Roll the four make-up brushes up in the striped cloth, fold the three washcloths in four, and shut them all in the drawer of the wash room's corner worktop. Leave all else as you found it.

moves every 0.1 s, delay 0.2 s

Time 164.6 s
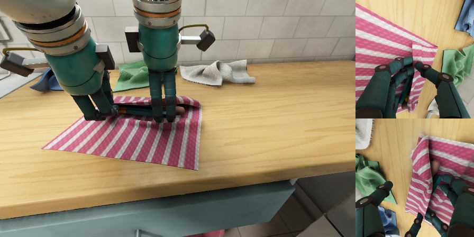C535 R495536323493592539515540409102t500444646i512564644m488563645e574476300 L469539316492587548485451586000t500509645i512488647m488495647e413450267 E489535

R501495505496500499500i500489503m500490503
R502496505495500499500i500488503m500487503
R502497506495500499500i500490502m500488502
R503498507494500499500
R503499506494500499500
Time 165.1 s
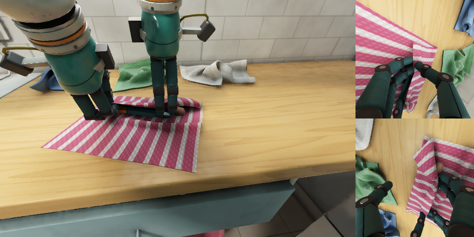C535 R496534326495595530516530406098t500444646i512559646m488560646e574474300 L469539316492587548485451586000t500509645i512488647m488495647e413450267 E489535

R503498506494500499500
R503498506494500499500
R503499506494500499500
R503499506494500499500
R504498506493500499500
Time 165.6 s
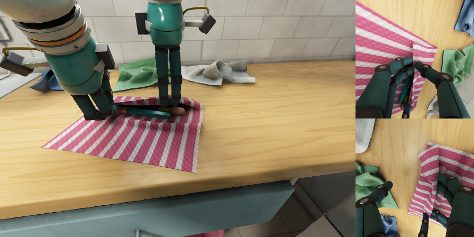C535 R497533329497598519517519403094t500444646i512555647m488556646e573473300 L469539316492587548485451586000t500509645i512488647m488495647e413450266 E489535

R504499506493500499500
R503499507494500499500
R503499506494500499500
R503499505495500499500
R502499504496500499500
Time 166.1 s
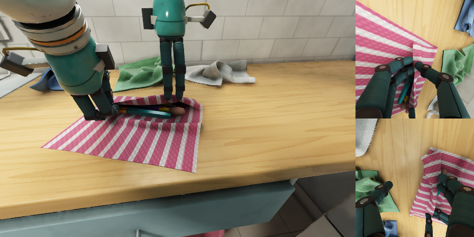C535 R499532332499600507517507402094t500444646i512555647m488556646e570473300 L469539316492587548485451586000t500509645i512488647m488495647e413450267 E489535

R502499503497500499500
R501500502498500500500
R500500501499500500500
hold
hold
